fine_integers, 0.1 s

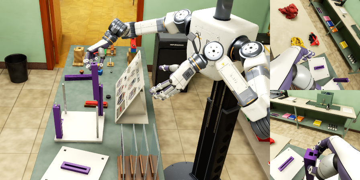R 594 -225 416, 27 45 -85, 88 -48 3, 25, tips 15 27 124, 23 67 125, 7 67 125, -10 43 56, -22 42 51. L 530 173 546, 37 -79 -49, -72 -58 39, 96, tips 15 12 123, 21 -106 124, 4 -106 125, -13 -107 122, -28 -104 102. Base. Camera 1146 944 1134, -47 -70 -54, -85 53 5
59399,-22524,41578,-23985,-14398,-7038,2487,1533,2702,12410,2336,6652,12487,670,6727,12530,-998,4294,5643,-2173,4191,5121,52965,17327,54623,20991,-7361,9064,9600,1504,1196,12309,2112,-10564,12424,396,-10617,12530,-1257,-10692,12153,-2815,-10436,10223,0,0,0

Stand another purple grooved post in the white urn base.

60125,-19647,40952,-25075,-13549,-7390,1016,1676,4292,11945,2301,5911,12291,624,5836,12233,-1020,4236,5691,-2119,4141,5162,52985,17343,54630,20981,-7359,9064,9600,1502,1196,12309,2112,-10563,12425,395,-10616,12531,-1257,-10692,12153,-2816,-10436,10223,6,12,-3
